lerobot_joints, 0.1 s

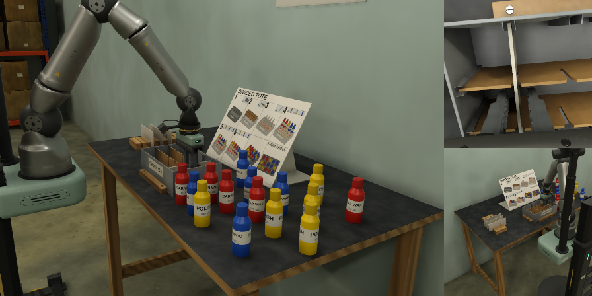R joints 31 25 6 119 -5 36 -21, 437 -188 56, 0 0 -100, 0 100 0, 22. Torso joints 521. Base. Camera -96 -1261 482, 50 82 -28, 86 -52 1
{"j1.pos": 30.8, "j2.pos": 25.4, "j3.pos": 6.4, "j4.pos": 118.8, "j5.pos": -4.6, "j6.pos": 35.8, "j7.pos": -21.5, "grip.pos": 20, "t1.pos": 521.1, "forward.pos": 0.0, "left.pos": 0.0, "turn_left.pos": 0.0}

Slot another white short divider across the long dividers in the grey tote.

{"j1.pos": 30.9, "j2.pos": 24.9, "j3.pos": 6.4, "j4.pos": 118.8, "j5.pos": -4.6, "j6.pos": 36.3, "j7.pos": -21.6, "grip.pos": 20, "t1.pos": 521.1, "forward.pos": 0.0, "left.pos": 0.0, "turn_left.pos": 0.0}
